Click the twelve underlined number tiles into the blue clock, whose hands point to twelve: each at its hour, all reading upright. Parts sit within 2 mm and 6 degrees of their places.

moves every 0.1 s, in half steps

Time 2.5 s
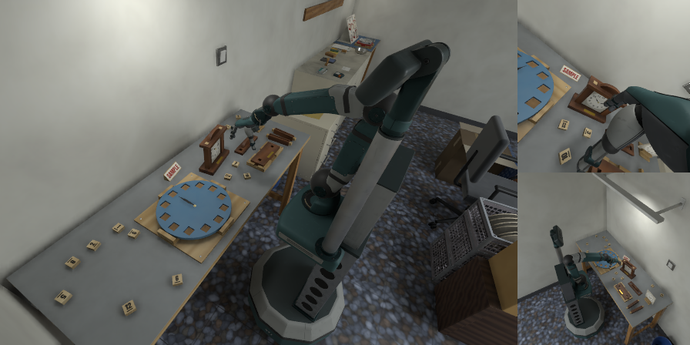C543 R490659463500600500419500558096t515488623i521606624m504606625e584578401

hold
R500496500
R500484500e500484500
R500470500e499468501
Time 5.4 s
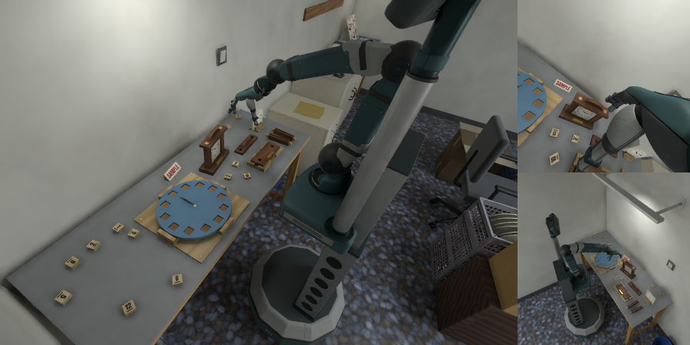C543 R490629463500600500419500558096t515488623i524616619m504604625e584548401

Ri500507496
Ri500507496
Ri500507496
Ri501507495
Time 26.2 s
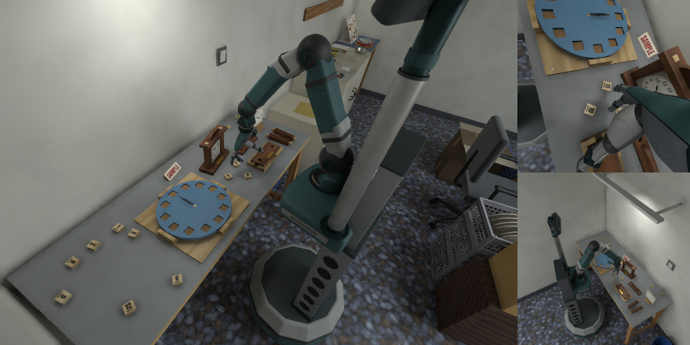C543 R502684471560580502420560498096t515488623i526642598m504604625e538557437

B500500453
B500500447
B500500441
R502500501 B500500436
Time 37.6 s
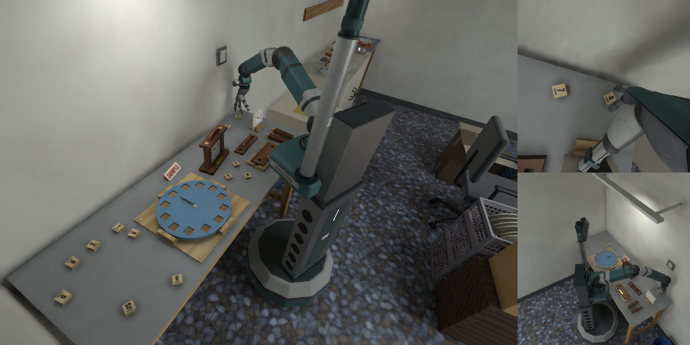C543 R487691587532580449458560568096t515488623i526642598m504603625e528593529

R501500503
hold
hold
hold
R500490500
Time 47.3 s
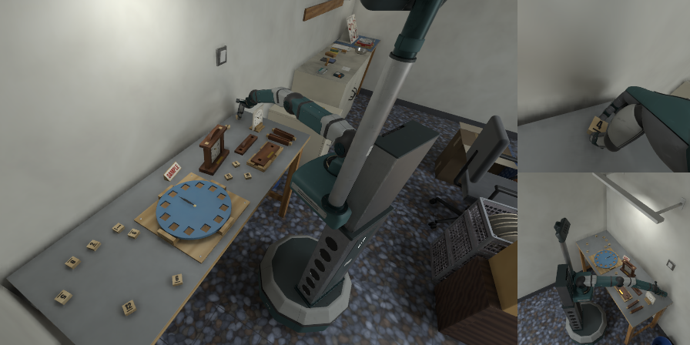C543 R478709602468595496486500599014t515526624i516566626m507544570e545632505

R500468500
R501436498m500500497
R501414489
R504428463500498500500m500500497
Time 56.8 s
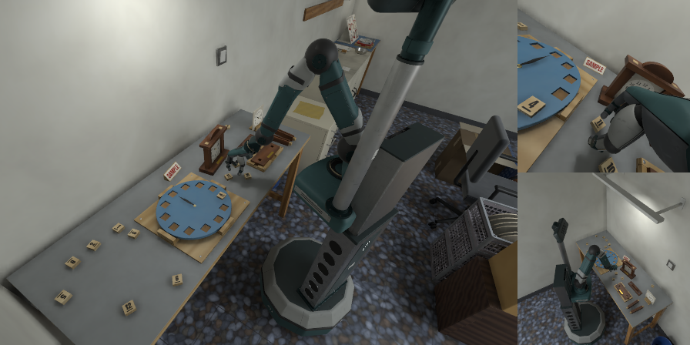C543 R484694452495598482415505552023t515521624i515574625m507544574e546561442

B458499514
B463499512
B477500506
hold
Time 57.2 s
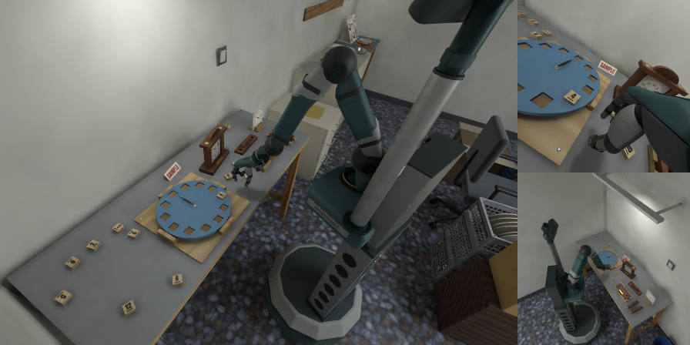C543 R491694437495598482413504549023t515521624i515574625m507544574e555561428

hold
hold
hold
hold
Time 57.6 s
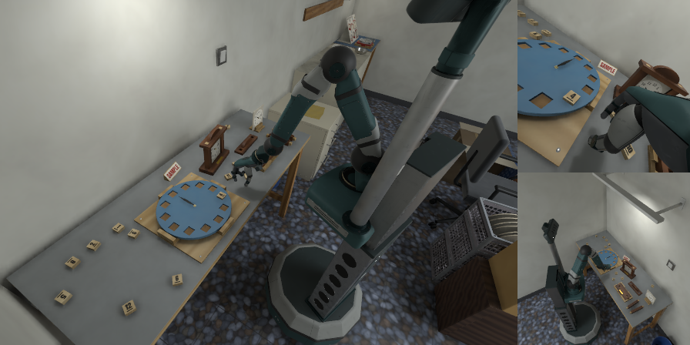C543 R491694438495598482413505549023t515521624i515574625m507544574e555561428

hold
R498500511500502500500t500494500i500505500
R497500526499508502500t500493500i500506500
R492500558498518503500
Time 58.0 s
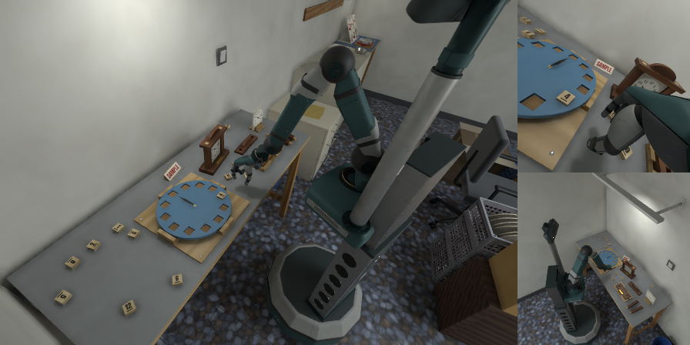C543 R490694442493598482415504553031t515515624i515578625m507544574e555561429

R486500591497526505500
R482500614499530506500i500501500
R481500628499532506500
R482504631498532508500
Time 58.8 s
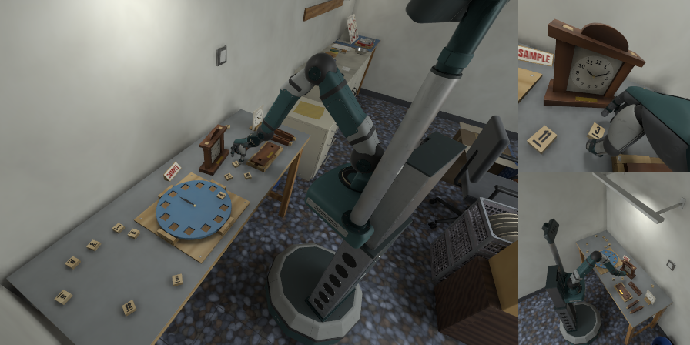C543 R483701484479596483440501580033t515514624i515580625m507544574e549573449

R503530515502502501500
R504514505
hold
hold
hold
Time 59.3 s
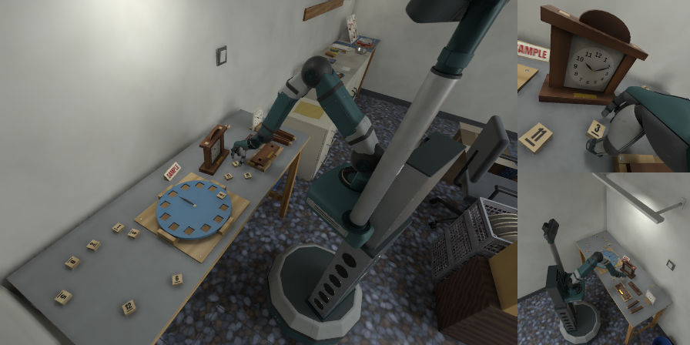C543 R483704485479596484441500580033t515514624i515580625m507544574e547576451

hold
R500502504t500505500i500495500
R499506506
R499516506t500505500i500495500
R500524504t500504500i500495500
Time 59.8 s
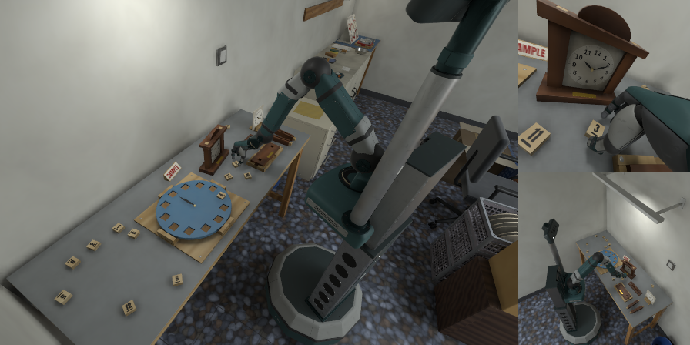C543 R483706486479596484441500580026t515518624i515575625m507544574e547577452

R501524503t500504500i500495500
R502516501i500495500
Rt500504500i500495500
R500502500t500504500i500495500
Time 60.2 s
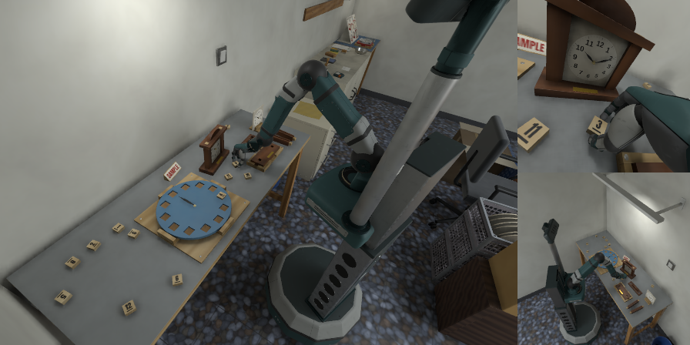C543 R483710487479596484441500581020t515522624i515569625m507544574e545580453

Rt500504500i500495500
Rt500504500i500495500
Rt500501500i500498500
Rt500505499i501494498m500500499
Rt501509498i502491497m500500497
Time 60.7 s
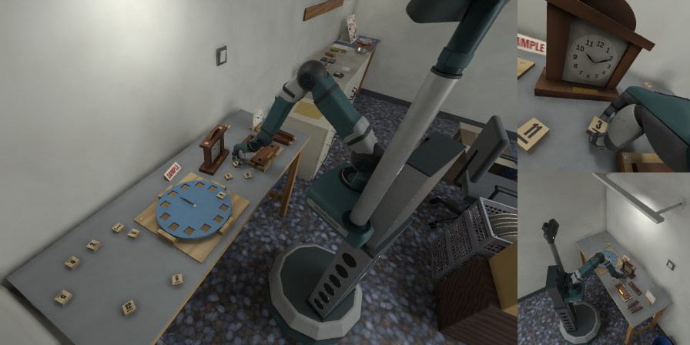C543 R483710487479596484441500581016t515524625i515566626m507544574e545580453

hold
R500498500t501510498i501491498m500500497
R500486500m500500497
R500472500m500500497
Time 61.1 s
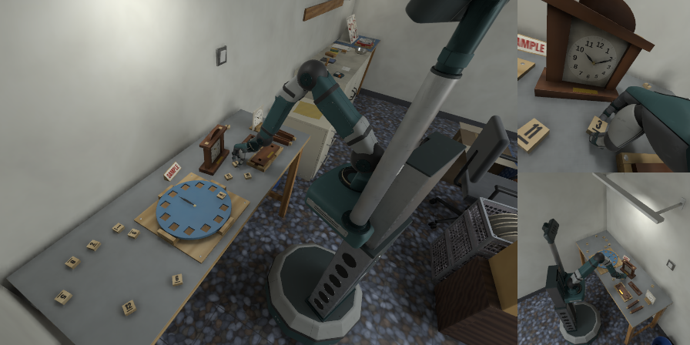C543 R483708487479596484441500581015t515525624i515565625m507544570e545579453

R501450498m500500497
R501432494500498500500
R502444473500494500500m500500497
R501470450500490500500
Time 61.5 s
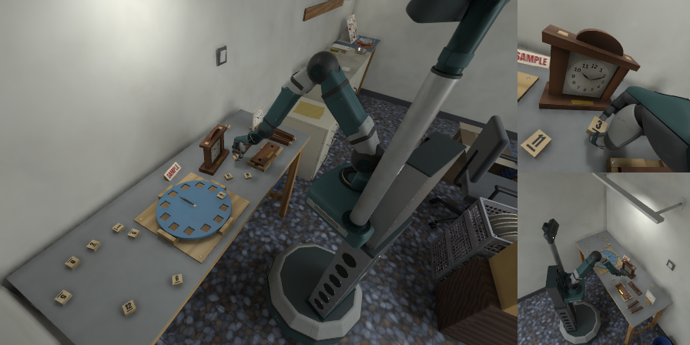C543 R483697484479596484439500579015t515525624i515565625m507544567e551570448

R494488423501484498500m500500497
R486498397501478498500
R475500388500474500500
R462500387500474500500m500501499
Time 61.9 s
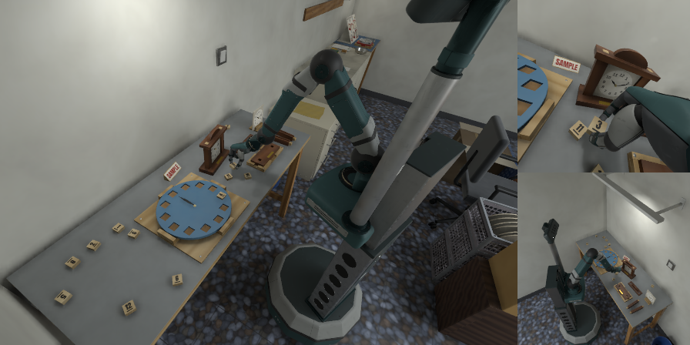C543 R481695464482597482428499569015t515525624i515565625m507544564e550567439

R445500392500472500500
R433500396501474498500
R429502408499476497500
R433502424500482500500
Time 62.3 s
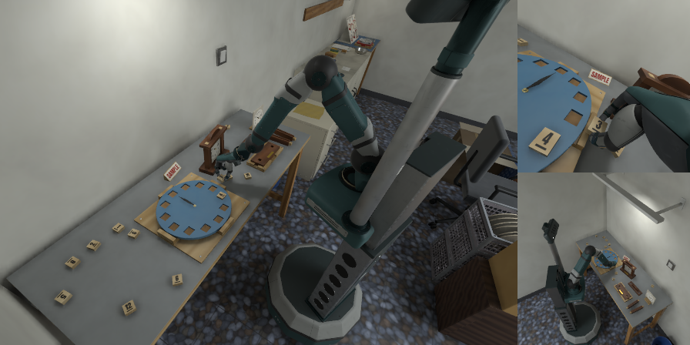C543 R467695443487597480416500554015t515525624i515565625m507545563e544570430

R453506449499488502500
R474508473
R490510489
R498506496500500500500
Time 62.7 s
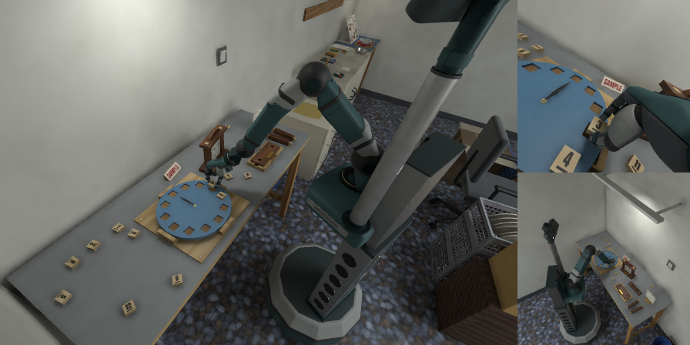C543 R461697436488597479413500549015t515525624i515565625m507545563e540573427

hold
hold
R500502500
hold
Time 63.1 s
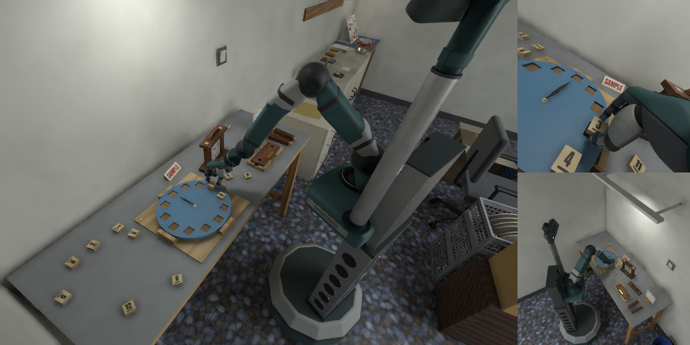C543 R461698436488597479413500549015t515525624i515565625m507545563e540573427

R500500500
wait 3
R500502500
R498506499500498500500
R498512499
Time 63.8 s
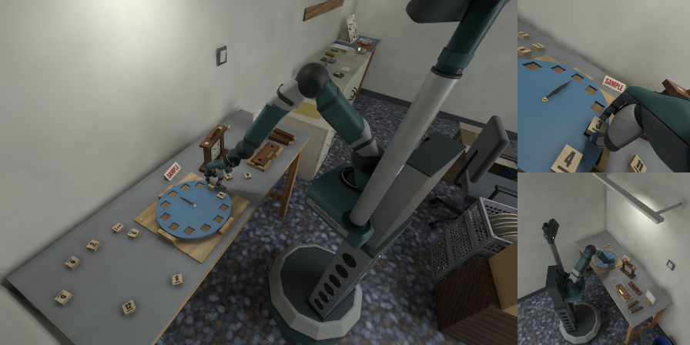C543 R460699436488597479413500548015t515525624i515565625m507545563e540573427

R500514500
R500512500
R500508500
R500506500500500500500
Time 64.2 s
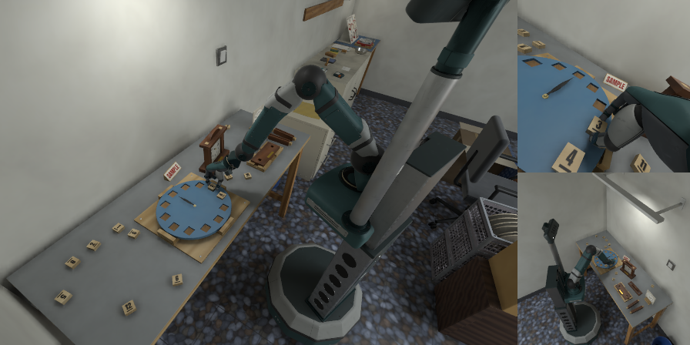C543 R460701436488597479413500548015t515525624i515565625m507545563e538575428

hold
hold
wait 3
Rt500505499i500496499
R500498500t499500500i500499500
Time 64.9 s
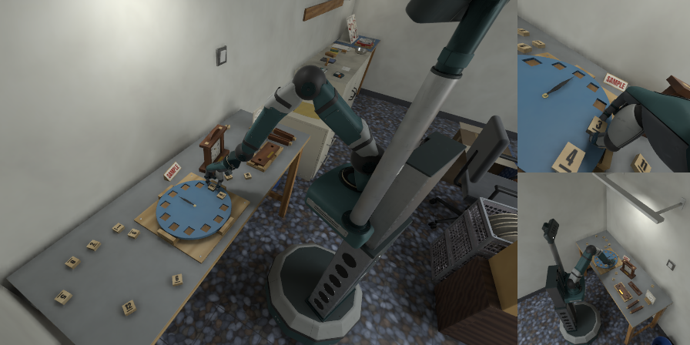C543 R460701436488597479413500548016t515525624i515566625m507545563e538575428

Rt500498500i500502500
R500496500t500496500i500504500
R500494500t500495500i500507500m500499503
R502490501m500499507
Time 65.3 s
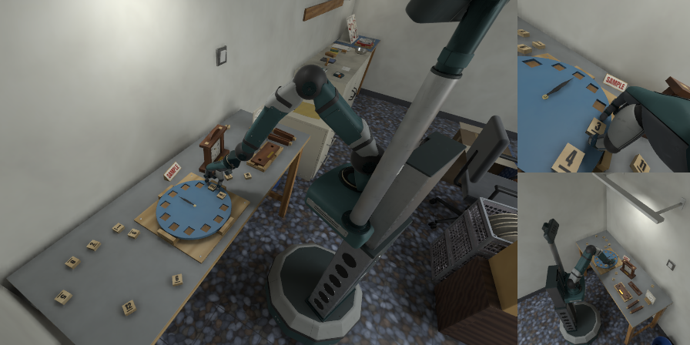C543 R460700436488597479413500548023t515520624i515571625m507544565e538575428

R503486499499500497500t500499500m499498507
R506482497499500495500m499500506
R515484490499498490500m500500505
R521492487497498485500m500500502
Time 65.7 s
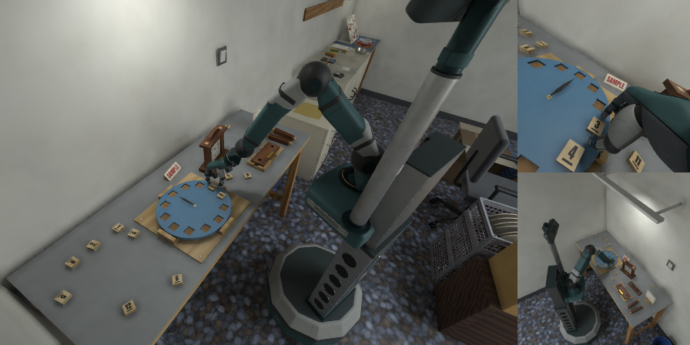C543 R463697435494597478412505548024t515520624i515574626m506543573e541572427

R521496487498498483500m500500502
R518498489497498485500
R510506494
R504512498
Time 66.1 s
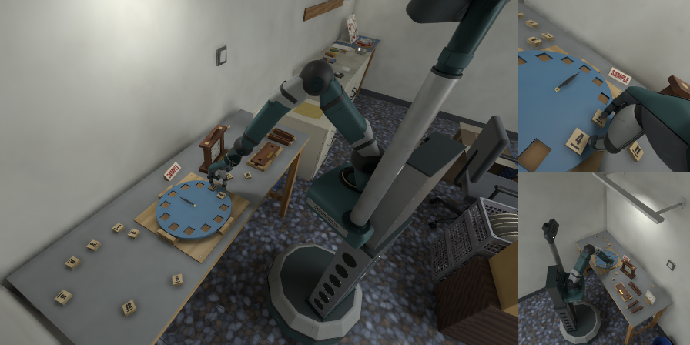C543 R466698433502597476413513547024t515520624i515574626m506543574e542571426

R500518500
R500518500
R503518499
R504518498
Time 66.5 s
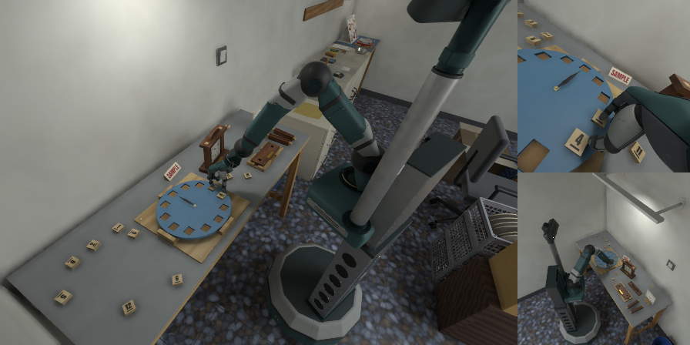C543 R466699433501597477412512547022t515520624i516571625m506543574e541572426

R504518498
Ri499504501
Ri499505501
R505516496499500495500i499506501
hold
Ri498507502
Rt500494500i498514501
R505508496t500493500i498517501
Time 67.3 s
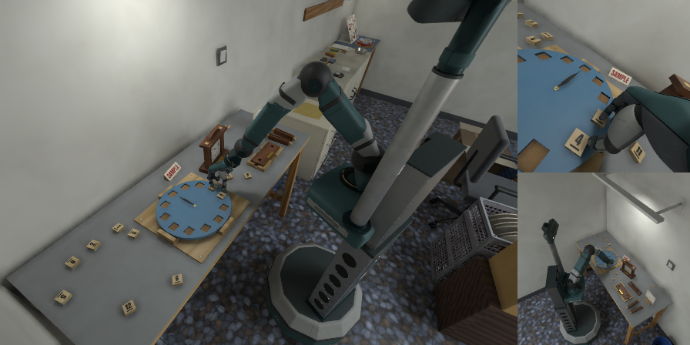C543 R466699433501597477412512547025t515517624i516572625m506543574e541572426

R504500498i498519501
R503492502i499518500
R506488510498504499500t500499500i499514499
R515490530498512503500i500502499
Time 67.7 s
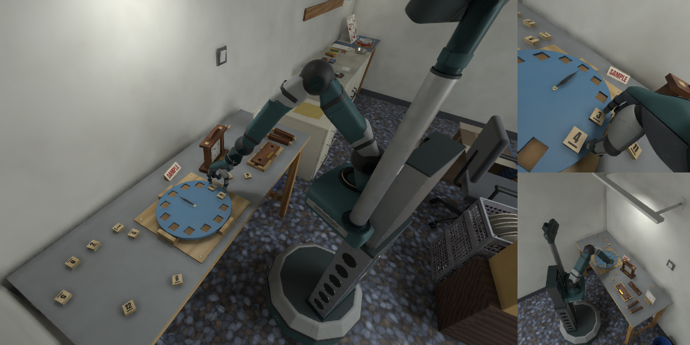C543 R467697435501597476414513549039t515513624i514591625m506543574e542571426

R529494554497520505500i501493500
R535498578496528507500i501491500
R538502594497532510500i501493500
R537502603496534511500
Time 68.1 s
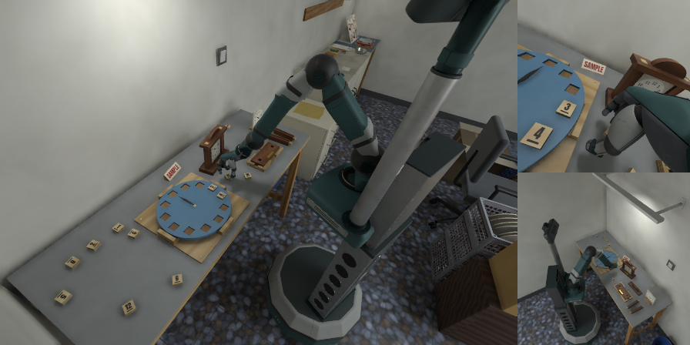C543 R475697452489596474425510566034t515513624i515581625m506543574e546569433

R532500609496536511500
R527500613498534511500
R522500617498534511500
R518500619497534512500
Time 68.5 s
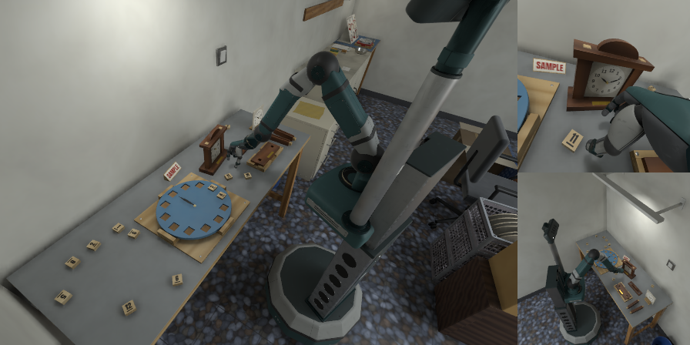C543 R479696476474594476445506583034t515513624i515581625m506543574e549570443

R513502624497532512500
R507502627500532512500
R502502628499530513500
R497500632499530513500
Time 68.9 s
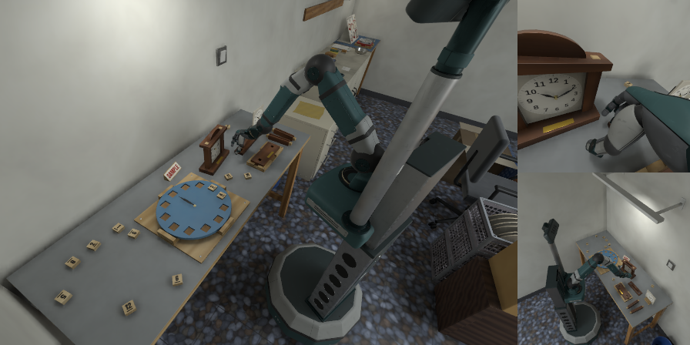C543 R479697503461590482465503594034t515513624i515581625m506543574e551575454

R493500635499528513500
R487500638502526513500
R480502641502524513500
R474502644501524514500
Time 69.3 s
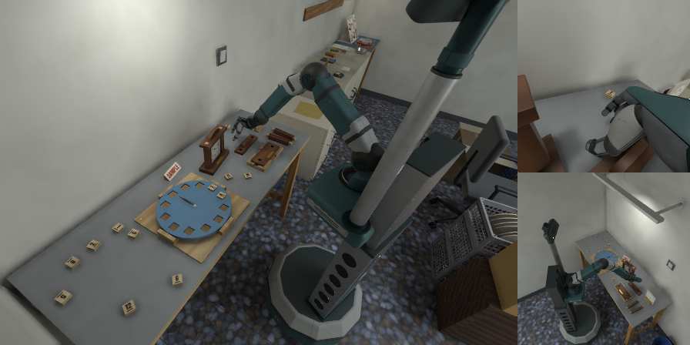C543 R475697532450586490484502599034t515513624i515581625m506543574e550585466

R470500647501522514500
R465502647502520513500
R464506641502518513500
R469522612503514511500
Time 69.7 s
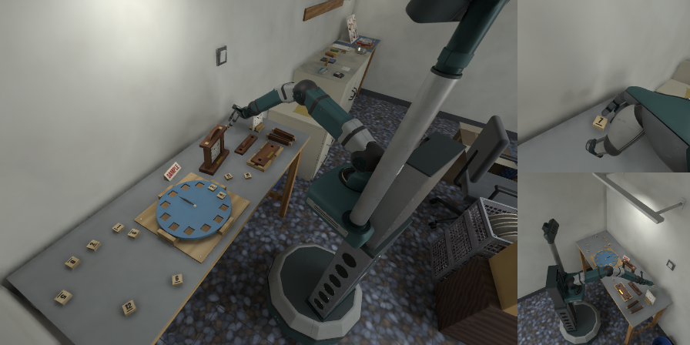C543 R467698563441581498498501600034t515513624i515581625m506543574e549606477

R481534577502508508500
R490532541501504505500
R498524515502502504500
R501512503
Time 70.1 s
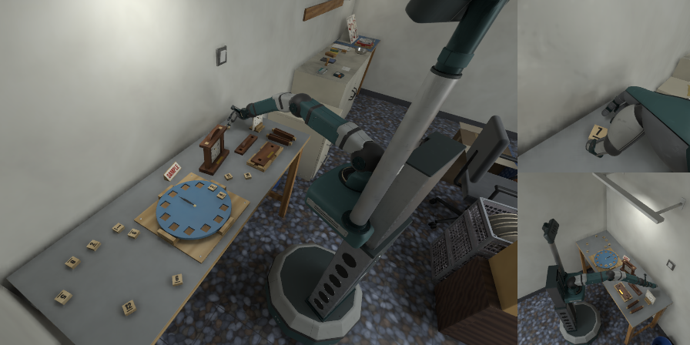C543 R465704570439579500501500600034t515513624i515581625m506543574e548621481

hold
hold
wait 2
R499502502t500503500i500495500
R499508502
